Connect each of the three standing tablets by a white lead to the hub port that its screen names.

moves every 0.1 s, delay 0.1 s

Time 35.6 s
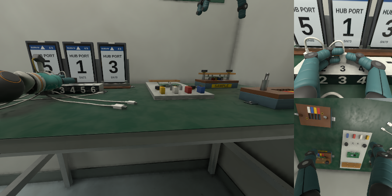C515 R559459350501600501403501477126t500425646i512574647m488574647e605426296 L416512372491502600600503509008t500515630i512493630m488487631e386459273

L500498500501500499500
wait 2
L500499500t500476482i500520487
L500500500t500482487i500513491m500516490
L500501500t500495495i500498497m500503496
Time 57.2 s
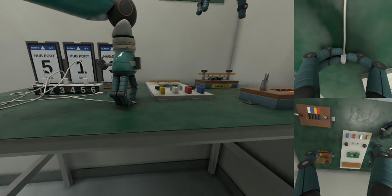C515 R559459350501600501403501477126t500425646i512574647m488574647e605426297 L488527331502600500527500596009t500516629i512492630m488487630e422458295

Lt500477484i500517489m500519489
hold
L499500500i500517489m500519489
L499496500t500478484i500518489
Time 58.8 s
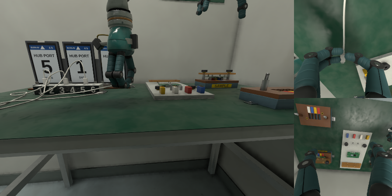C515 R559459350500600501403501477126t500425646i512574647m488574647e605426296 L486512332501600510531490595005t500512629i512493630m488488631e420451293

L467458509528505508500e470468476
L462460512528504508500e468475474
L458464514528503508500
L456468515527502508500
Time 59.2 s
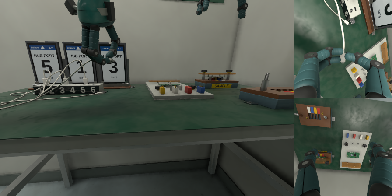C515 R559459350500600501403501477126t500425646i512574647m488574647e605426296 L471494337493587549541457581005t500512629i512493630m488488631e407438283

L454470516527502508500
L453473517527503508500
L453475518526504507500
L451476519526505508500
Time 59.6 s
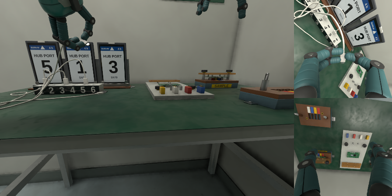C515 R559459350500600501403501477126t500425646i512574647m488574647e605426296 L448479346487555583551432553005t500512629i512493630m488488631e388438267

L450478520526507509500
L450479522524508510500
L450480523522507512500
L450481524520507513500
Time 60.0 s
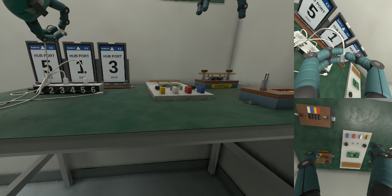C515 R559459350500600501403501477126t500425646i512574647m488574647e605426296 L430470355491526596563427526005t500512629i512493630m488488631e377443255

L450483525517506516500e487509477
L450484526513505518500
L451485528510503520500
L451487530506501522500
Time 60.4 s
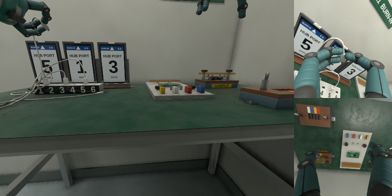C515 R559458350500600501403501477126t500425646i512574647m488574647e605426296 L408462366496501600580441504005t500512629i512493630m488488631e371448246

L453489533503500526500
L455491535500499528500
L459496538497497529500
L465499540496496528500
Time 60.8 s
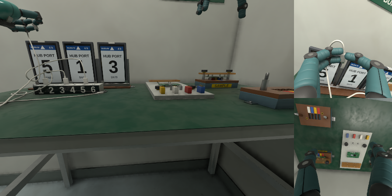C515 R559458350501600501403501477126t500425646i512574647m488574647e605426296 L388457381496497600597476503005t500512629i512493630m488488631e372449249

L477503535496496520500
L488505526497496511500
L495503514498497504500
hold
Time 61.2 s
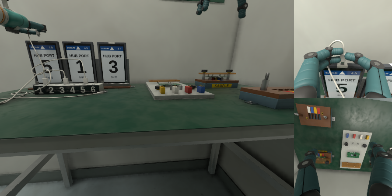C515 R559458350501600501403501477126t500425646i512574647m488574647e605426296 L379459394491501600600502509005t500512629i512493630m488488631e379449261

hold
hold
hold
L501504502
L501508504
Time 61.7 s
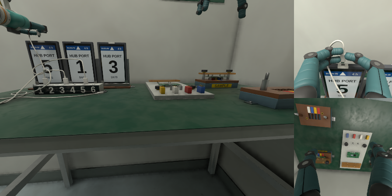C515 R559458350501600501403501477126t500425646i512574647m488574647e605426296 L379459394491501600600502509005t500512629i512493630m488488631e380449262

L501508505
L500506504
L500504504
L500504503
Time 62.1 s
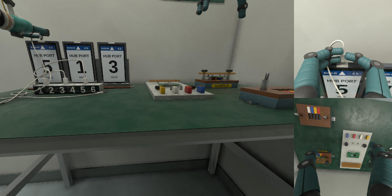C515 R559458350501600501403501477126t500425646i512574647m488574647e605426296 L379462396491501600600502509005t500512629i512493630m488488631e380451264

L500504502
L500504501
L500505501
L500507501
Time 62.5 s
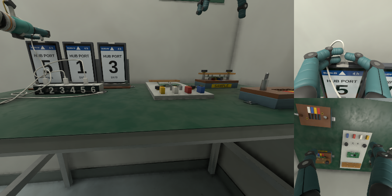C515 R559458350500600501403501477126t500425646i512574647m488574647e605426297 L379463397490501600600502510005t500512629i512493630m488488631e381452265

hold
hold
hold
L500508501
L500510500
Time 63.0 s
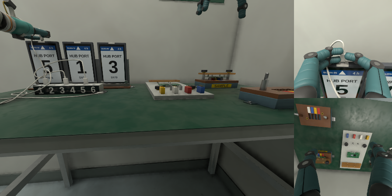C515 R559458350500600501403501477126t500425646i512574647m488574647e605426297 L379463397490501600600502510005t500512629i512493630m488488631e380452265

L500512500
L500513501
L500514500
L500515500
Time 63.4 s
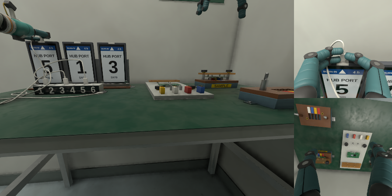C515 R560458350500600501403501477126t500425646i512574647m488574647e605426297 L379464397490500600599502510005t500512629i512493630m488488631e380454265

hold
hold
hold
L500509501
L500505500
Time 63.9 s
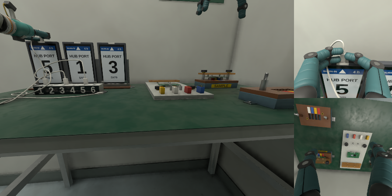C515 R559458350500600501403501477126t500425646i512574647m488574647e605426297 L379464397490500600599502510005t500512629i512493630m488488631e380454265

L500501500
L500499500
L500498500
hold
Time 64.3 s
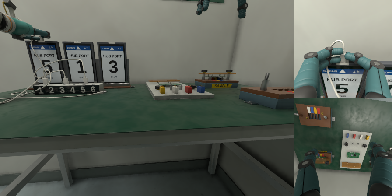C515 R559458350501600501403501477126t500425646i512574647m488574647e605426296 L379464397490501600600502509005t500512629i512493630m488488631e380452264

hold
L500500500t500479484i500518488m500519488
L500501500t500489493i500507495m500510494
Lt500502499i500494499m500498498
Lt500507501i500489500m500494500
Lt500508501i500488501m500493500
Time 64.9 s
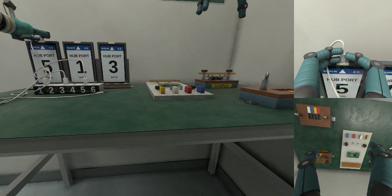C515 R559458350500600501403501477126t500425646i512574647m488574647e605426296 L379464397490501600600502510006t500513629i512492630m488488631e380453264

Li500492501m500494500
L500500498t500502499i500498500m500495500
L500499495t500500499
L500498491i500501500
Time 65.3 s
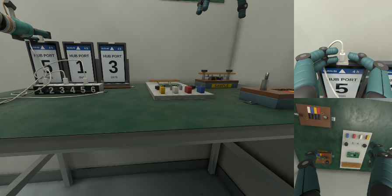C515 R559458350500600501403501477126t500425646i512574647m488574647e605426296 L379464396491501600600502509022t500520630i512481630m488481630e380452264

L501497486m500501500
L503494479m500502500
L503492476
L501495484
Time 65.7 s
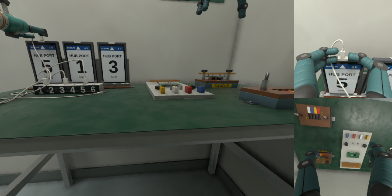C515 R559458350500600501403501477126t500425646i512574647m488574647e605426296 L380463390490501600600502510021t500520629i512482630m488481630e377450259

L500499495
hold
hold
L506501493500499493500t500505500i500495500m500496500
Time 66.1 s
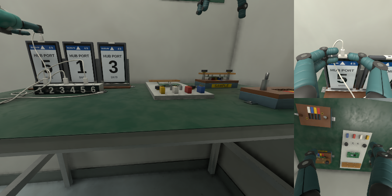C515 R559458350500600501403501477126t500425646i512574647m488574647e605426296 L380462386490501600600502510021t500520629i512482630m488481630e375448255

L513504486499497484500t500513500i500487500m500487500
L520507482498494477500t500516506i500479510m500479510
L526510482497491472500t500519514i500480515m500481515
L531513482495489471500t500517515i500487512
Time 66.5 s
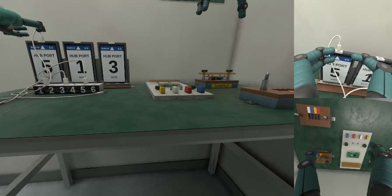C515 R559458350501600501403501477126t500425646i512574647m488574647e605426296 L385463381487505599597481514043t500530631i512471633m488471633e375446252

L535515483493487471500i500491507m500491507
L537516483491485472500m500495503
L538517483489484473500e516485518
L540518483488483474500
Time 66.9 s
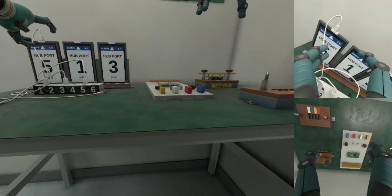C515 R559458350501600501403501477126t500425646i512574647m488574647e605426296 L399470373474523594576445535076t500547646i512454646m488455646e377442255

L541520484488483475500
L542521485488482475500
L541522485487481476500
L540522486487481477500
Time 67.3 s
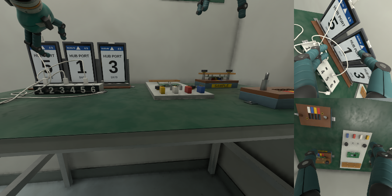C515 R559458350501600501403501477126t500425646i512574647m488574647e605426296 L416479366466550580540431560077t500547646i512454647m488454647e386438265

L539523487487480477500
L536523488487480477500
L534523489487480477500e522504520
L531523490487479478500
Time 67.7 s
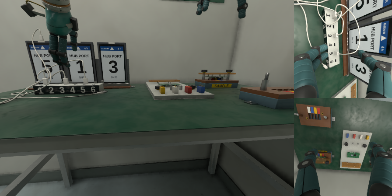C515 R559458350501600501403501477126t500425646i512574647m488574647e605426296 L433489359467575557496438579077t500547646i512454647m488454647e397438276

L528523491486479479500
L525523492486479480500
L522523493485479480500
L519523495484479481500
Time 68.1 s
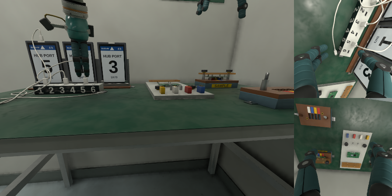C515 R559458350501600501403501477126t500425646i512574647m488574647e605426296 L446500354480593531454463581077t500547646i512454647m488454647e404443283

L516524496484479484500
L512524497487484488500
L507522498491490493500
L503513499495495497500
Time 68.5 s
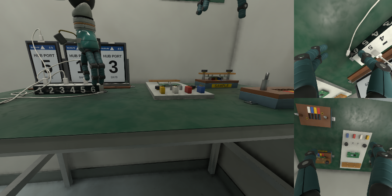C515 R559458350501600501403501477126t500425646i512574647m488574647e605426296 L454510352498600506426495567077t500547646i512454647m488454647e409451289

hold
hold
hold
L498507502498500497500
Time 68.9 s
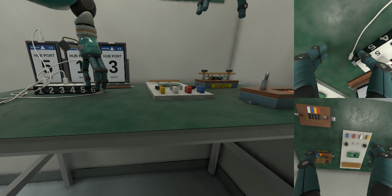C515 R559458350500600501403501477126t500425646i512574647m488574647e605426296 L455514351501600501423500564077t500547646i512454647m488454647e411454290

L498514504496500495500e503507503
L498517504e504508504
L499515503
L499512501
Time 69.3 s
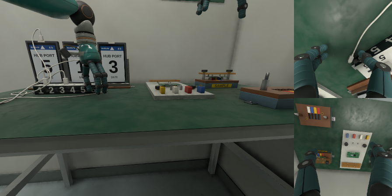C515 R560459350501600501403501477126t500425646i512574647m488574647e605426296 L454519353505600497423506564077t500547646i512454647m488454647e411456291

L500507500
L502503498
L505503495
L509502491
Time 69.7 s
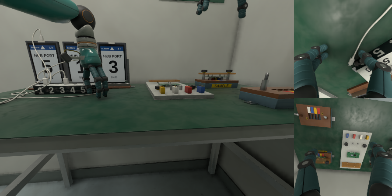C515 R559458350500600501403501477126t500425646i512574647m488574647e605426297 L455521352505600498423505564078t500549645i512454647m488454647e411458291

L512502486499500499500
L514502483t500497500
L516502482t500496500
L516502483
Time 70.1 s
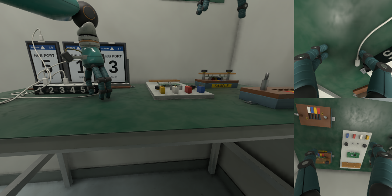C515 R559458350500600501403501477126t500425646i512574647m488574647e605426297 L459521347505600498423505564079t500550645i512454647m488454647e410458290

L514502485t500495501
L510501489e499498499
L506501493t500493499i500504498m500504498e501496500
L503497497t500490492i500512487m500512487
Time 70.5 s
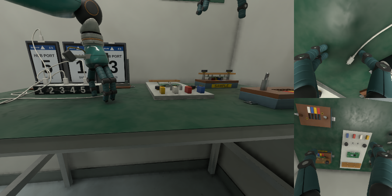C515 R559458350500600501403501477126t500425646i512574647m488574647e605426296 L464521342505600498423505564077t500548646i512454647m488454647e409457290

L500493500t500489488i500513485m500512486
L498491503500500500500t500489486i500511487m500511487
L498492505502500502500t500491490i500510494m500510494
L498492507503500503500t500494495i500510498m500511498
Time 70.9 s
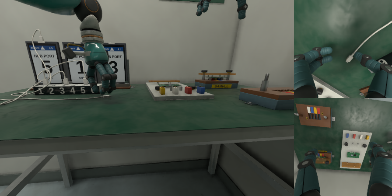C515 R559459350501600501403501477126t500425646i512574647m488574647e605426296 L464519342505600498423505564048t500534633i512469632m488469632e409455289

L497491510503500503500t500497498i500511499m500511499
L497492512t500496500i500505500m500505500
L496495514500500501500t500495501i500505500m500504500
L495496514t500492500
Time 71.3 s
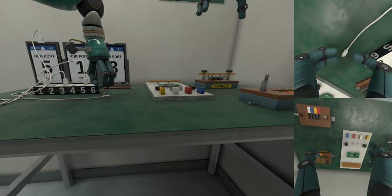C515 R559459350501600501403501477126t500425646i512574647m488574647e605426296 L463516346502600501423500564032t500528629i512479630m488479631e411454290

L496496514t500495500i500502500m500502500
L497497511t500496500
L497498507t500500499i500501499m500502499
L499499504t500495498i500505498m500506498
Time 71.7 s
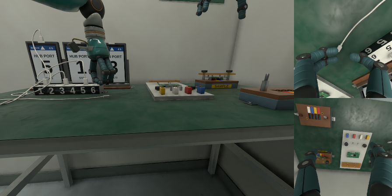C515 R559459350501600501403501477126t500425646i512574647m488574647e605426296 L461514352501600501423500564023t500522630i512481630m488481631e415454292

Lt500499499i500501499m500502499
Lt500495498i500504499m500504499
Lt500500501i500497501m500497501
L499501500500501500500
L500504499500507500500
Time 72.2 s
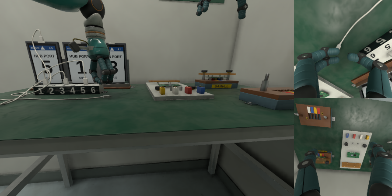C515 R559459350500600501403501477126t500425646i512574647m488574647e605426296 L461514352501600501423500564016t500518628i512484629m488485629e416454292

L502508498500513500500t500501501i500499501
L503509497500515500500
L502509496500515500500
L502509496500516500500e499501500
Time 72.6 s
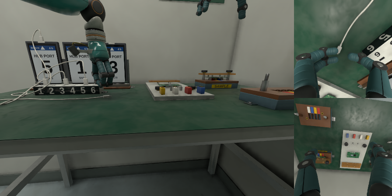C515 R559459350501600501403501477126t500425646i512574647m488574647e605426296 L462517352501600501434500575021t500519629i512481630m488482630e415456292

L502510497500516500500
L503509497500516500500
L502510497500514500500
L501513498500509500500
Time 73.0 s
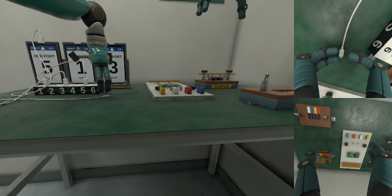C515 R559459350500600501403501477126t500425646i512574647m488574647e605426296 L463521350501600501454500589021t500519629i512482631m488482630e415458292

L500516500
L500514500
L500510500
hold
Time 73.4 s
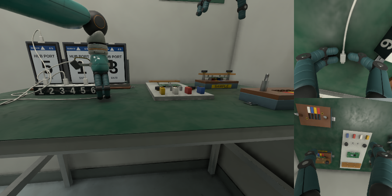C515 R559459350501600501403501477126t500425646i512574647m488574647e605426296 L463527350501600500461500592021t500519629i512482630m488482630e414461292

L500506500
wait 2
Lt500495501i500504501m500504501
hold
Li500504501m500504501
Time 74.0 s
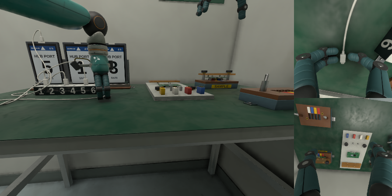C515 R559459350500600501403501477126t500425646i512574647m488574647e605427296 L463527350501600501461500592019t500519629i512482630m488482630e414461292

Lt500497501i500504501m500504501
Li500504501m500504501
Lt500498501i500504501m500505501
Lt500502500i500504500m500499500
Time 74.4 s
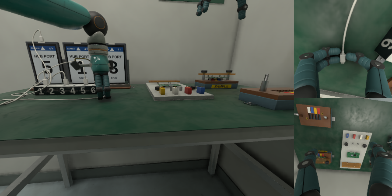C515 R559459350500600501403501477126t500425646i512574647m488574647e605427296 L463527350502600501461500592010t500514629i512487630m488486630e414461292

Li500504500
Li500504500
Li500504501
Lt500500501i500499501m500499501
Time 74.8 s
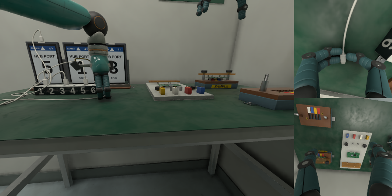C515 R560459350500600501403501477126t500425646i512574647m488574647e605426296 L463527350502600501461500592009t500515628i512491629m488487629e414461292

Lt500492497i500505498m500506498
Lt500483490i500511493m500513493
L499505500t500478484i500517489m500518489
L499502500t500479485m500518490
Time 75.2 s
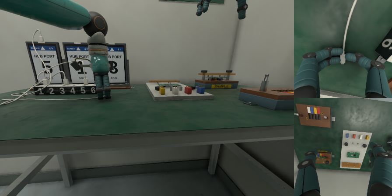C515 R559459350500600501403501477126t500425646i512574647m488574647e605426296 L463527350501600501461500592006t500513628i512492629m488488629e414461292

L499498500i500517490
L499494500m500519490
L500489500t500478484i500518489m500520489
L500486500
